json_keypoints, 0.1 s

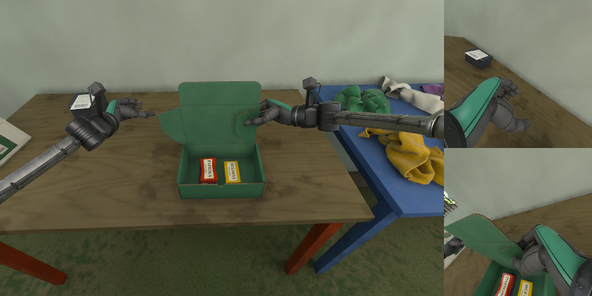R 619 -75 960, -11 91 -41, 99 10 -4, 3, tips 15 31 123, 19 49 124, 7 50 124, -12 55 120, -27 52 108. L 674 252 961, 63 -65 -42, -72 -70 0, 60, tips 15 -9 124, 22 -84 125, 4 -84 125, -13 -85 122, -28 -87 109. Base. Head 0 40. Camera 123 0 1334, 71 0 -71, 0 -100 0
{"right": {"points": [632.3, -183.9, 1009.5, 607.6, -76.4, 960.8, 630.1, -74.1, 959.8], "thumb": [14.8, 31.4, 123.0], "index": [19.2, 48.7, 123.9], "middle": [7.5, 49.5, 123.8], "ring": [-12.2, 54.6, 119.8], "little": [-26.9, 51.8, 108.5]}, "left": {"points": [598.1, 330.5, 1011.4, 645.2, 224.4, 961.0, 702.8, 280.4, 960.9], "thumb": [15.5, -8.6, 124.5], "index": [21.5, -83.7, 125.5], "middle": [3.8, -84.3, 125.2], "ring": [-12.7, -84.7, 121.8], "little": [-27.5, -86.6, 109.0]}, "base": [0.0, 0.0, 0.000], "head": [-0.001, 0.697]}

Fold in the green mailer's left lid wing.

{"right": {"points": [631.7, -183.1, 1002.3, 607.9, -75.9, 953.0, 627.8, -73.8, 952.0], "thumb": [11.3, 56.9, 113.0], "index": [19.4, 36.7, 118.7], "middle": [5.1, 39.6, 117.9], "ring": [-12.2, 54.8, 119.9], "little": [-26.4, 51.6, 108.4]}, "left": {"points": [592.4, 295.6, 1009.0, 640.0, 189.9, 958.2, 697.2, 246.1, 958.2], "thumb": [15.5, -8.7, 124.5], "index": [21.5, -83.9, 125.5], "middle": [3.9, -84.3, 124.9], "ring": [-12.7, -84.5, 121.6], "little": [-28.0, -86.3, 109.2]}, "base": [0.1, 0.1, 0.000], "head": [0.001, 0.698]}
